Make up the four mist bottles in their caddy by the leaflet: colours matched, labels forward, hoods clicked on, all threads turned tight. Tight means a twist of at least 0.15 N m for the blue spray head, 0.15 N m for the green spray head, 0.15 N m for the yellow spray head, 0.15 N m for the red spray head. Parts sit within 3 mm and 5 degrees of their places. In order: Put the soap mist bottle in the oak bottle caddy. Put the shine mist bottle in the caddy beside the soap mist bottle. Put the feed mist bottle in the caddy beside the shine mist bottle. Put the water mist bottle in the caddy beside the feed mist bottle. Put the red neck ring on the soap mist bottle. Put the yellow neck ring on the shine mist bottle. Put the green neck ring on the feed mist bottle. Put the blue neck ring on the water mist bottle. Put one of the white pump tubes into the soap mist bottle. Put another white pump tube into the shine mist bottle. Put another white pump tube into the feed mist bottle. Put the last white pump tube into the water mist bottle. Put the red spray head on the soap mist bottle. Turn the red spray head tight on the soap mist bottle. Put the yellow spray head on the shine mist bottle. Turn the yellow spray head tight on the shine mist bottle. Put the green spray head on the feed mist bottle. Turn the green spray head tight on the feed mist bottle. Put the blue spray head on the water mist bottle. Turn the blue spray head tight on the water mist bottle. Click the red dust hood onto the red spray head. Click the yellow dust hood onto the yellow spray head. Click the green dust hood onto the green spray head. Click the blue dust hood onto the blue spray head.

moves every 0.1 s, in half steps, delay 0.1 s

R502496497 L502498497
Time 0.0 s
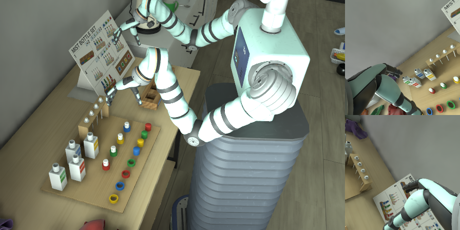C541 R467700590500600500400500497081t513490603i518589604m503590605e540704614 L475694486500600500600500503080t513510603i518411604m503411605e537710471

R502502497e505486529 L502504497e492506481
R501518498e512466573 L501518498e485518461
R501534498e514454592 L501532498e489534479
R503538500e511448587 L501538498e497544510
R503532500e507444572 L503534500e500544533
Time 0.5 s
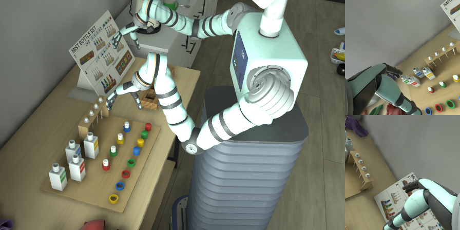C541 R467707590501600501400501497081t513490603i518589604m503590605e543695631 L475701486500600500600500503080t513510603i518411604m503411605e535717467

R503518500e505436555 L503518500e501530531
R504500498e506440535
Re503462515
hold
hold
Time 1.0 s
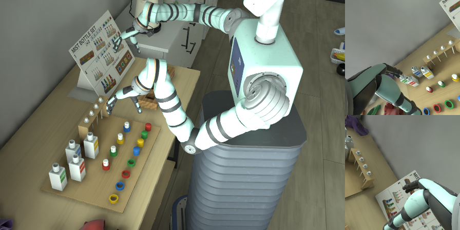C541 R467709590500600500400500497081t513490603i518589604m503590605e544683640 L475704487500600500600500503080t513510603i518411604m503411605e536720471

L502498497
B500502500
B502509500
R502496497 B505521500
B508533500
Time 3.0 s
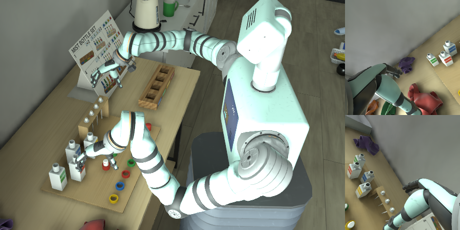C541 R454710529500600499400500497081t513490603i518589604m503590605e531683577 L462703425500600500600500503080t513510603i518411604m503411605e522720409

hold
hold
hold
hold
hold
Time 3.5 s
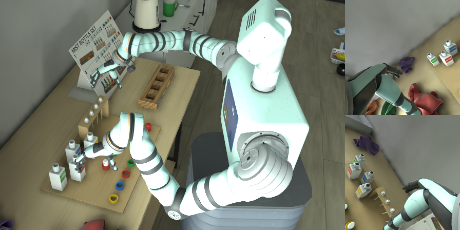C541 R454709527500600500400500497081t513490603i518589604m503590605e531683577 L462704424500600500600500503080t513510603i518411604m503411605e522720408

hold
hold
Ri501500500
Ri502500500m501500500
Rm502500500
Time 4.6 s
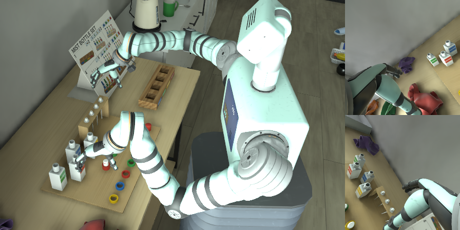C541 R454709528500600500400500497081t513490603i520589604m505590605e531683577 L462704423500600500600500502080t513510603i518411604m503411605e522721408

Rt500511501i500486501m500488500 L504496440e506504505
Rt500515501i500488500m500488500 L505496422e504502501
Rt500512500i500491500m500488500 L505498412e500500497
Rt500509501i500497500m500496500 L504498414e495498496
Rt500501500 L503496434e492496497
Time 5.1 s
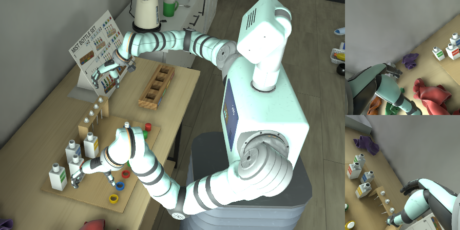C541 R454709528500600500400500497056t513505605i520573605m505575605e531684577 L462704405500600500600500502080t513510603i518411604m503411605e523721409

Rt500505500i500499500m500498500 L503496457e492496497
Rt501518498i500492500m500491499 L503496477
Rt500500499i500499500m500498500
Rt500496500m500499500
Rm500503500
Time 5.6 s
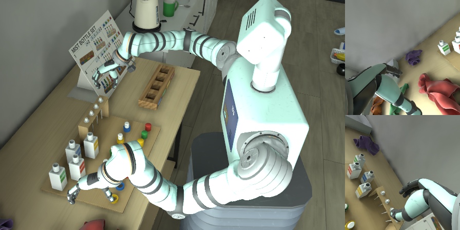C541 R454709528500600500400500497042t513514604i520569606m505570605e531684577 L462704397500600500600500502080t513510603i518411604m503411605e522720409

Rm500501500 L502498497
hold
R502496497
R504494495
R504494495
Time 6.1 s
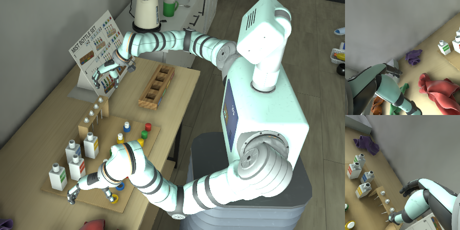C541 R454709528500600500400500497052t513507605i520571606m505572605e531683577 L462704397500600500600500503080t513510603i518411604m503411605e522720409

hold
hold
hold
R494500495499502502500
R479510488498506503500e482526481
R460524479495512503500e470548464
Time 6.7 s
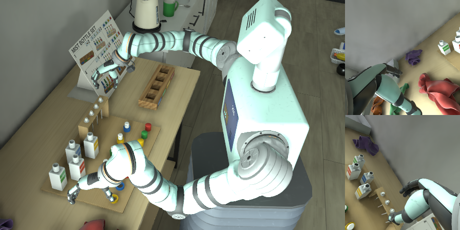C541 R452710526499600499400499499052t513507605i520571606m505572605e529686575 L463704397500600500600500503080t513510603i518411604m503411605e522720409

R445538467494516505500e460562444 L502498497
R435550450494518505500e453574423
R436560430495520503500e449578402
R443570410497520500500e450576385
R455570392500518500500e456568372
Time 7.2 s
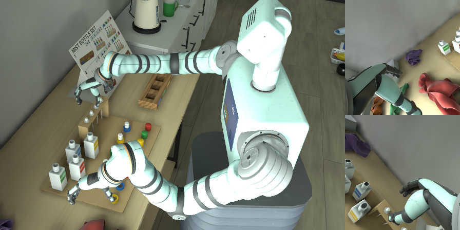C541 R435726511498600493401499517052t513507605i520572606m505572605e516704552 L462704397500600500600500503080t513510603i518411604m503411605e522720408

R470566380504516498500e465556366
R486556375507512498500e475542369
R499544380508508499500e487528381
R507530397507504501500e495516402
R509518423504502501500e500508429
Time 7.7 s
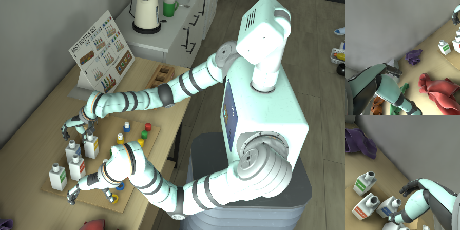C541 R431741480500600498404501526052t513507605i520572606m505572605e511715519 L462704396500600500600500503080t513510603i518411604m503411605e522720409

R509508456504500501500
R505502484
hold
hold
hold
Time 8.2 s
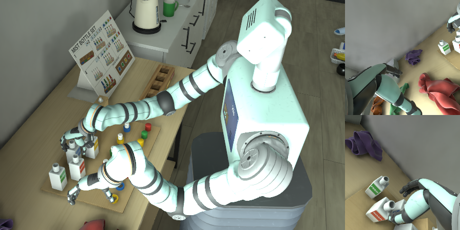C541 R432742474500600500404500526052t513507605i520572606m505572605e511715514 L463704396500600500600500503080t513510603i518411604m503411605e522720408

R503496500
hold
R504496501
R503496502
hold
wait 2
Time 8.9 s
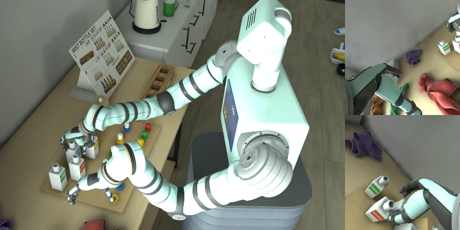C541 R432742474500600500404500526052t513507605i520572606m505572605e511715514 L463704396500600500600500503080t513510603i518411604m503411605e522720408

R504514495e495496506
R502534491e493494512
R501548496500502500500e497498508
R501552498e503502502
R503544500
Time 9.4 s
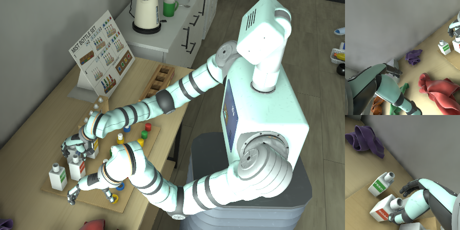C541 R432752473500600500404500527052t513507605i520572606m505572605e511715516 L462704396500600500600500503080t513510603i518411604m503411605e522720409

R504534501
R503518500
hold
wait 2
Rt500504500i500496500m500495500
hold
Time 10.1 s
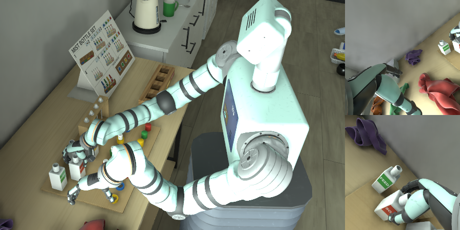C541 R432757473500600500404500527052t513507605i520571606m505572605e511716516 L463704396500600500600500503080t513510603i518411604m503411605e522720409

Rt500504500i500496500m500495500
Rt500504500i500495500m500495500
Rt500504500i500495500m500495500
Rt500504500i500495500m500495500
Rt500499500i500495500m500501500
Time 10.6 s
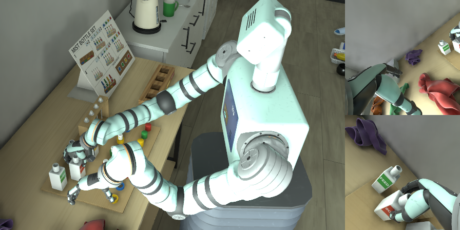C541 R432757473500600500404500527040t513512605i520565606m505564605e511716516 L463704396500600500600500503080t513510603i518411604m503411605e522720409

Rt500504499i500498499m500499499
Rt500511498i500496499m500496499
Rt501518497i500494499m500492498
R502482501t501517497i499492499
R502456501t501517497i499491499m500491498
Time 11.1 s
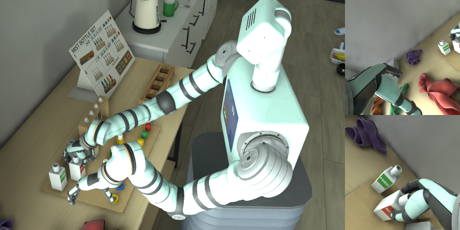C541 R432757473500600500404500527037t513514604i520564605m505564605e511716516 L463704396500600500600500503080t513510603i518411604m503411605e522720409

R503426500
R503396500e484484495
R509382515e484484500
R519386538500500500500e493492509
R532406566e507504523
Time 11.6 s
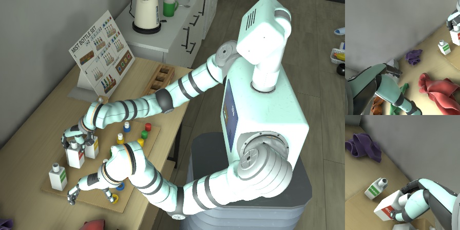C541 R433733475500600500404500527037t513514604i520563606m506563605e509713517 L462704396500600500600500503080t513510603i518411604m503411605e522720409

R543430592e520516539
R550452608e532522550
R554470616e540524556
R556480617e546522561
R556488617
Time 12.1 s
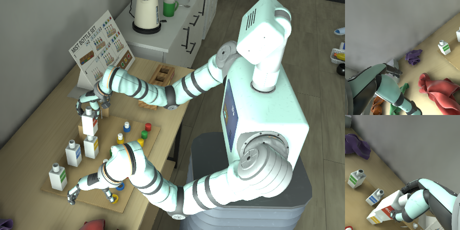C541 R445718502499600499404499527037t513514604i520563606m506563605e519719531 L463704396500600500600500502080t513510603i518411604m503411605e522720409

R555494619
R555498619
R556502617
R556504617
R556506617
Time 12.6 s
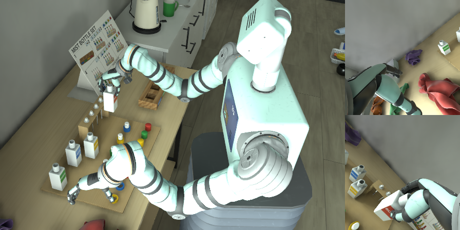C541 R459718535499600499404500527037t513514604i520563606m506563605e537722550 L463704396500600500600500503080t513510603i518411604m503411605e522720409

R556510617
R555512614t502517497
R554514613e569496529
R554514613e562498518
R554516613e555496515
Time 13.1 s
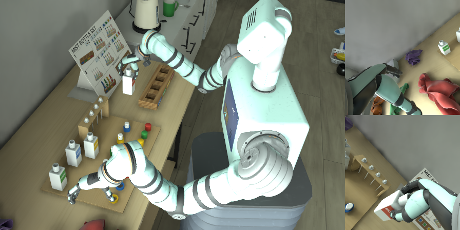C541 R474722568500600499404500527037t513513604i520563606m506563605e558721561 L463704397500600500600500503080t513510603i518411604m503411605e522720408

R554518613e547494514
R555520611e539492512
R555522611e530490513
R552524612e520488513
R552526612e510486516
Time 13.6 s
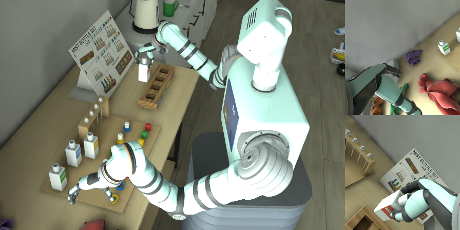C541 R488728600500600499404500527037t514513604i520563606m506563605e568718565 L463704397500600500600500503080t513510603i518411604m503411605e522720408

R553528610e505482519
R553530607e497478523
R552532609e489470527
R550534605e481464531
R546538597
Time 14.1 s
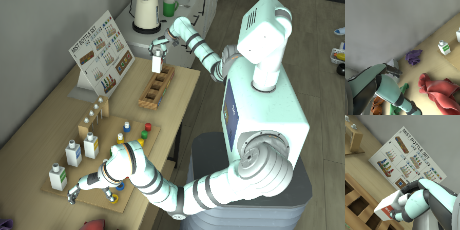C541 R503738631499600499404500527037t514513604i520563606m506563605e566711572 L463704397500600500600500503080t513510603i518411604m503411605e522720408

R538538575
R523534546
R511526519
R503510502
hold
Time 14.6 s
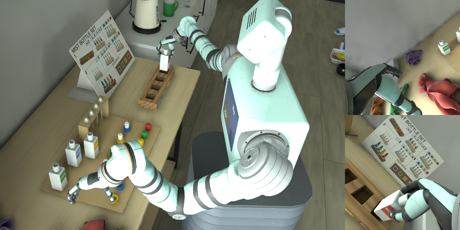C541 R509747646499600499404500527037t514513604i520563606m506563605e562704576 L463704397500600500600500503080t513510603i518411604m503411605e522720408

hold
hold
hold
hold
R500496497
hold
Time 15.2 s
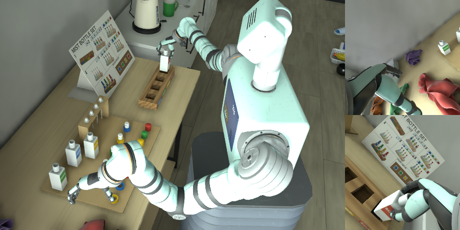C541 R509747646500600500404500527037t514513604i520563606m506563605e562704576 L463704397500600500600500503080t513510603i518411604m503411605e522720408

hold
hold
R504500495500498500500
R504504495
R502508497
R502512497
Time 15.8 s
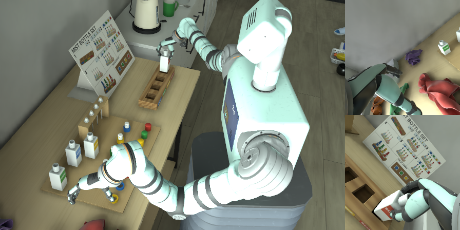C541 R509749646500600500404500526037t514513604i520563606m506563605e561705576 L463704397500600500600500503080t513510603i518411604m503411605e522720408

R502516497
R502520497
R501518498
R501514498
R502508497
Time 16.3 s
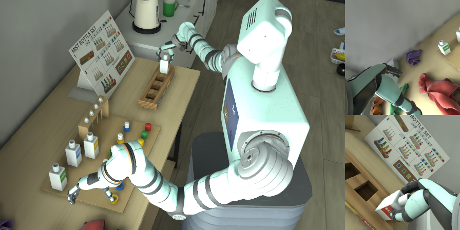C541 R509754646500600499404500526037t514513604i520563606m506563605e560705575 L463704397500600500600500503080t513510603i518411604m503411605e522720408

R502504497
hold
hold
Rt500513498i500494499m499494498
R501494498t500504500i500498500m500498500
R501492498t500499500i500501500m500501500
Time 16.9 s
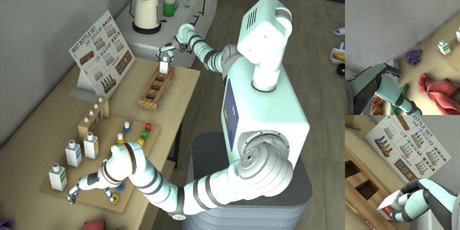C541 R509756646500600500404500526038t514513604i520563606m505563605e560705575 L463704397500600500600500503080t513510603i518411604m503411605e522720408

R502488497t500499500i500501500
R502470497t500499500i500502500m500502500
R502448497t500498500i500503500m500502500
R499434489t500495500i500507500m500506500
R491432473t500495500m500506500
